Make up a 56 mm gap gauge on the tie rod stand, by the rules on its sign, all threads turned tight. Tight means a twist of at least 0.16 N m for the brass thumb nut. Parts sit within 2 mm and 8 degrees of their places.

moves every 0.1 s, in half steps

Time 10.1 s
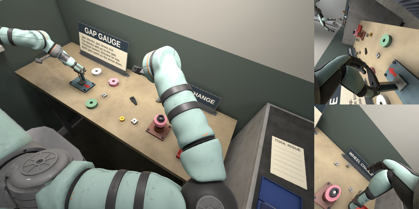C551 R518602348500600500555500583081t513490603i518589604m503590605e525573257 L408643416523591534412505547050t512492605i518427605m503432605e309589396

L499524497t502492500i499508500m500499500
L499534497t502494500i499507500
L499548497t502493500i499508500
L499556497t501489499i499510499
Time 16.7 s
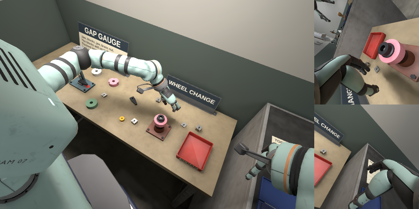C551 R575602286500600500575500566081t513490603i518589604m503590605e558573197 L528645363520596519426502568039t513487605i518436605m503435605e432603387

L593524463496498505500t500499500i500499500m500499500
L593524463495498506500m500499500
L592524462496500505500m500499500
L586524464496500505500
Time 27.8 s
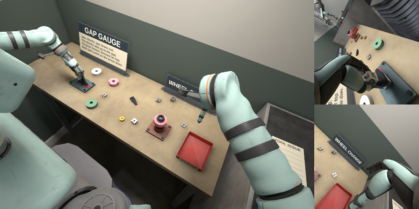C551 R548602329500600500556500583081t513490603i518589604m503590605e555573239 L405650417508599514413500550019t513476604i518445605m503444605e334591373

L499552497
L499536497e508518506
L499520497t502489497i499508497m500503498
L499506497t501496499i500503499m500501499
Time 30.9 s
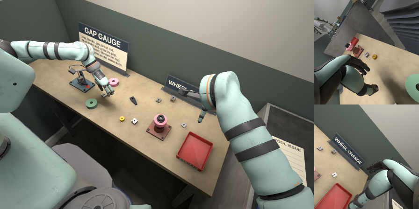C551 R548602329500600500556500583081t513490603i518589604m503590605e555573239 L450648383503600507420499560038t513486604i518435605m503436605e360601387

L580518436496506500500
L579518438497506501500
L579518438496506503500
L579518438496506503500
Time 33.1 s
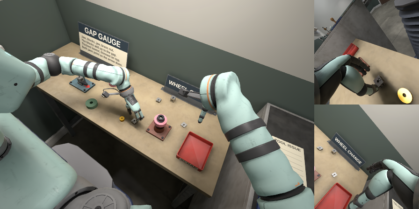C551 R548602329500600500556500583081t513490603i518589604m503590605e555573239 L485657357500600500426500567038t513486604i518435605m503436605e397612387

L496520498500496500500
L496534498500496500500
L496542498500496500500
L498534499
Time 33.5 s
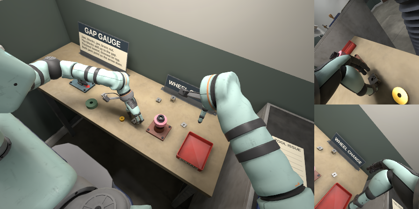C551 R548602329500600500556500583081t513490603i518589604m503590605e555573239 L484664357500600500424500565038t513486604i518435605m503436605e396617386

L498520499
L498508499
hold
hold
Lt500497500i500503500m500502500
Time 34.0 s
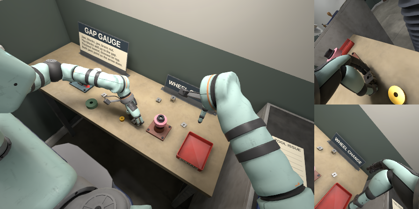C551 R548602329500600500556500583081t513490603i518589604m503590605e555573239 L485667357500600500424500564038t513486604i518435605m503436605e396619385

Lt500491500i500508500m500507500
Lt500488500i500512500m500511500
Lt500498500i500501500m500500501
Lt500493499i500504499m500502500
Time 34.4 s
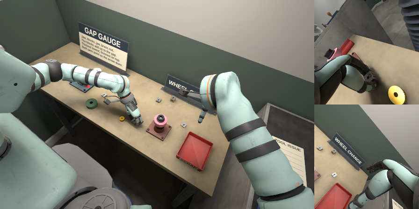C551 R548602329500600500556500583081t513490603i518589604m503590605e555573239 L485667357500600500424500565024t513479604i518443605m503442605e396619385

Lt501488497i499507498m500502499
Lt501483495i499511497m500506498
Lt501486496
Lt501486496i500510497m501505498
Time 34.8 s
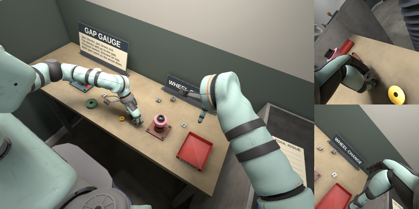C551 R548602329500600500556500583081t513490603i518589604m503590605e555573239 L485667357500600500424500564020t513475604i517444605m503443605e396619385

hold
hold
L496484500m500505499
L489472504
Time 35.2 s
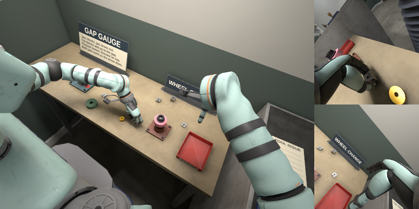C551 R548602329500600500556500583081t513490603i518589604m503590605e555573239 L484665357500600500424500565020t513476604i518444605m504443605e396618385

L467468522500498500500
L445468540500496500500
L428468552500496500500
L419468559500496500500
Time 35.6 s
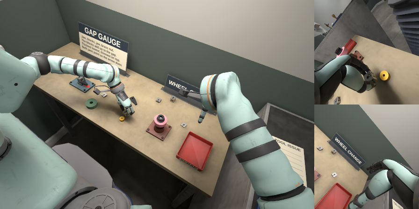C551 R548602329500600500556500583081t513490603i518589604m503590605e555573239 L472659367500600501422500562019t513476604i518444605m504443605e385613388

L418468560499494502500
L418470560499494502500
L419470559500496500500
L419470559500496500500
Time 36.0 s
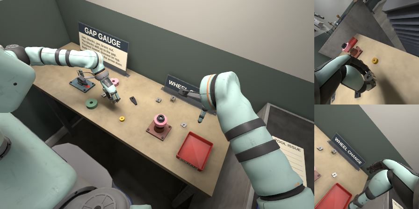C551 R548602329500600500556500583081t513490603i518589604m503590605e555573239 L454653380500600500419500559019t513476604i518444605m504443605e366606388

L418470560499494502500
L418470560499494502500
L420470559500496500500
L420470559500496500500
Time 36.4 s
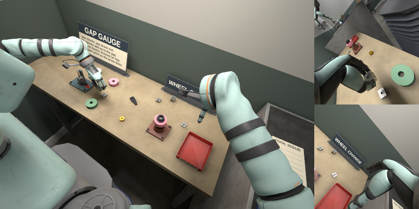C551 R548602329500600500556500583081t513490603i518589604m503590605e555573239 L436646393501600500417500556019t513476604i518444605m504443605e351598384

L420468559499494502500
L420468559499494502500
L418472560502496501500
L419476559502496501500
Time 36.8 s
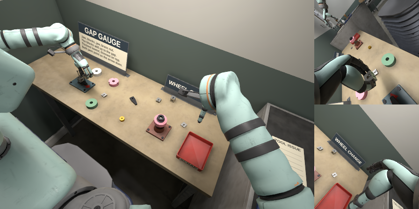C551 R548602329500600500556500583081t513490603i518589604m503590605e555573239 L418641407500600500415500553019t513476604i518444605m504443605e342591379

L423484554499494502500
L432490549
L451494537502498501500
L470498521502498501500
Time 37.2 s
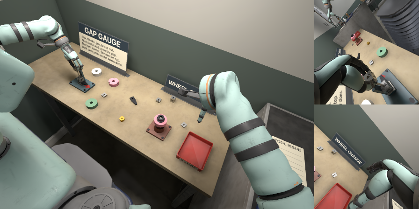C551 R548602329500600500556500583081t513490603i518589604m503590605e555573239 L405639417501600500414500550019t513476604i518444605m504443605e339589377

L488498507
hold
L499496497
hold
hold
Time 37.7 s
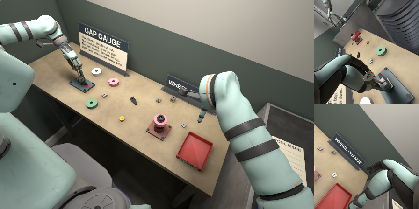C551 R548602329500600500556500583081t513490603i518589604m503590605e555573239 L404639418500600500413500550019t513476604i518444605m504443605e338589377

hold
L502498496
hold
hold
Le502496501
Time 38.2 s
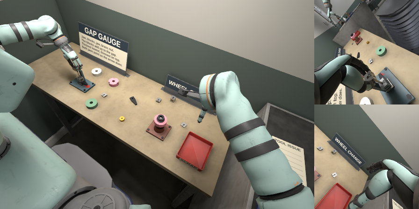C551 R548602329500600500556500583081t513490603i518589604m503590605e555573239 L404639418500600500413500550019t513476604i518444605m504443605e338589377

Lt502486495
hold
L500498496
L502504496502498501500
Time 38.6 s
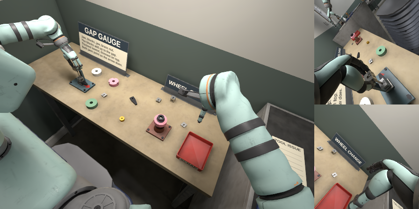C551 R548602329500600500556500583081t513490603i518589604m503590605e555573239 L404640417500600500413500550019t513475604i518444605m504443605e338588377

L501508498
L499514497503498499500
L499520497
L499524497
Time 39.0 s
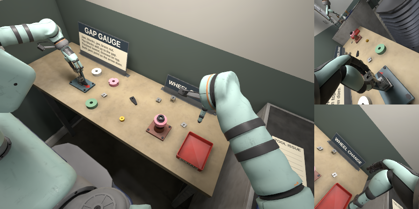C551 R548602329500600500556500583081t513490603i518589604m503590605e555573239 L404643417500600502413499549019t513475604i518444605m503443605e338590376

L499528497
L499534497
L499532497
L500520496
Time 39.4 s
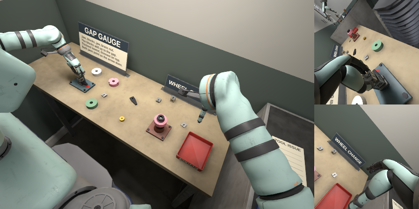C551 R548602329500600500556500583081t513490603i518589604m503590605e555573239 L405651418500600502413499549019t513475604i518444605m503443605e339593377

L499510497t501493498i500505499m500503499
L499502497t500499500i500500501m500500501
Lt500501500i500499500m500499500
Lt500501500i500498500m500498500
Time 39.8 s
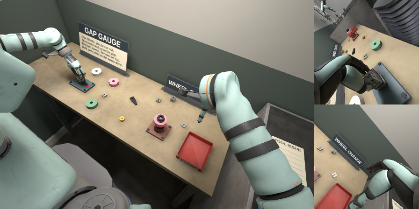C551 R548602329500600500556500583081t513490603i518589604m503590605e555573239 L405653417500600502413499549022t513477604i518443606m503442606e339594377

Lt500502499i500498499m500498499
Lt500502500i500497500m500497500
Lt500506500i500495500m500496500
Li500496500
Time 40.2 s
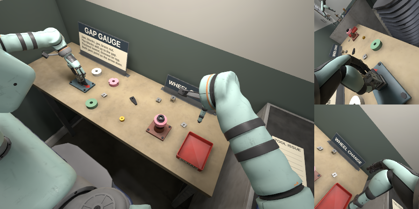C551 R548602329500600500556500583081t513490603i518589604m503590605e555573239 L404653417500600502413499549028t513480604i518440605m503439605e339594377

Lt500505501
hold
hold
hold
L499484497
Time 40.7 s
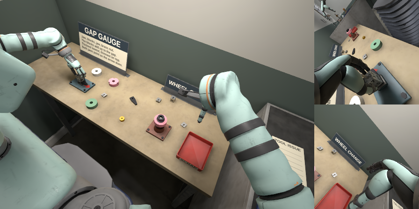C551 R548602329500600500556500583081t513490603i518589604m503590605e555573239 L405653417500600502413499549035t512485605i518437605m503437605e339594377

L499468497
L502444496
L512426494t500501500i500498500m500498500
L541434489
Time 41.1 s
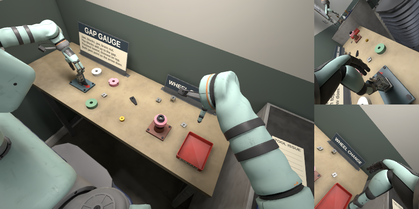C551 R548602329500600500556500583081t513490603i518589604m503590605e555573239 L406642417500600502413499549035t512485605i518437605m503437605e338589377

L571456481503500499500
L588486478504500497500t500501500e541512526
L595508477504500497500
L598516476504500497500
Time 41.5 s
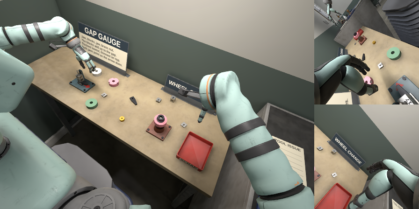C551 R548602329500600500556500583081t513490603i518589604m503590605e555573239 L424638413501600504413499549038t512486605i518435605m503435605e346591382

L596520475504500497500
L596518475504500495500
L598518476504500495500
L598520476504500497500
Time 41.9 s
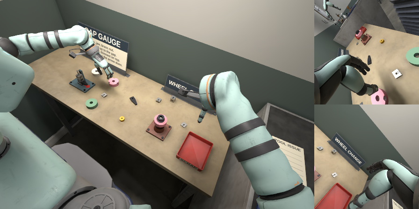C551 R548602329500600500556500583081t513490603i518589604m503590605e555573239 L446643408502600506413499549038t512486605i518435605m503435605e360599388

L596518475504500495500
L596518475504500495500
L596520475504500495500
L595520477506500496500e587516504
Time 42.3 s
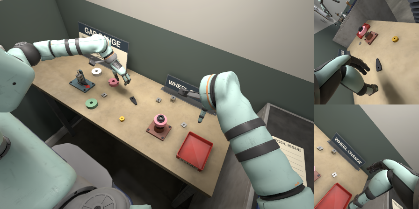C551 R548602329500600500556500583081t513490603i518589604m503590605e555573239 L468647403504600509413500549038t512486605i518435605m503435605e378604390

L597518478
L597518478504500497500
L598518476504500495500
L596520475506500496500
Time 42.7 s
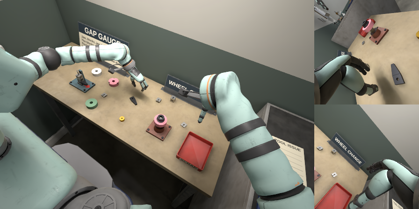C551 R548602329500600500556500583081t513490603i518589604m503590605e555573239 L490652399506599511413499550038t512486605i518435605m503435605e398607388

L594520476506500496500
L588518478504500495500
L578516482
L555510487504498497500
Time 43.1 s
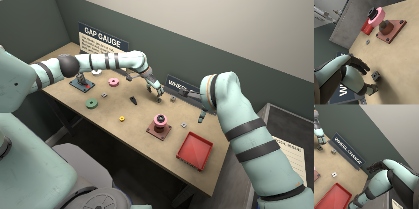C551 R548602329500600500556500583081t513490603i518589604m503590605e555573239 L510656394507599514413500550038t512486605i518435605m503435605e418609381

L531504491
L511502496
hold
R496496500
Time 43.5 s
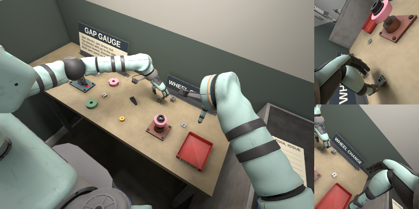C551 R548602329500600500556500583081t513490603i518589604m503590605e555573239 L515657393508599515413500549038t512486605i518435605m503435605e423609378

hold
hold
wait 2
L496496500
hold
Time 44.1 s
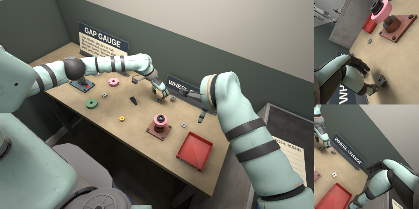C551 R548602329500600500556500583081t513490603i518589604m503590605e555573239 L515657393508599515413500549038t512486605i518435605m503435605e423609378

L496496500
hold
hold
L496508498
L495520497501502498500
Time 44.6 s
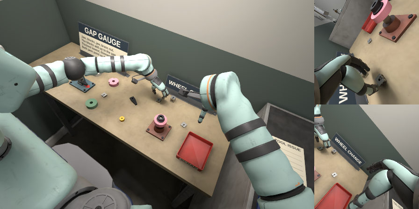C551 R548602329500600500556500583081t513490603i518589604m503590605e555573239 L514658393508599515413500549038t512486605i518435605m503435605e423609378

L495532497
L496540498
L496532498
L496520498
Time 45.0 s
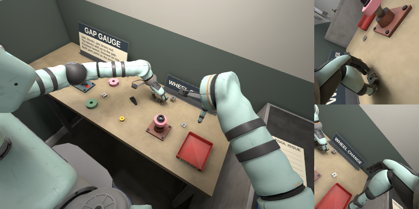C551 R548602329500600500556500583081t513490603i518589604m503590605e555573239 L514666393509598515413500550038t512486605i518435605m503435605e423614376

L496506498
hold
hold
Lt500497500i500502500m500503500
Lt500491500i500508500m500509500
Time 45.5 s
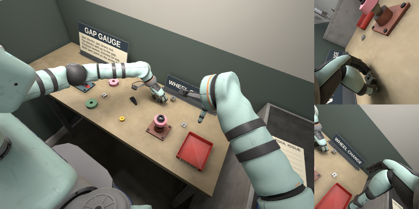C551 R548602329500600500556500583081t513490603i518589604m503590605e555573239 L514667393509598515413500550037t512485605i518436605m503436605e423614376

Lt500489500i500511500m500512500
Lt500498500i500501501m500501500
Lt501493498i499503499m500502499
Lt501488496i499506498m500503498
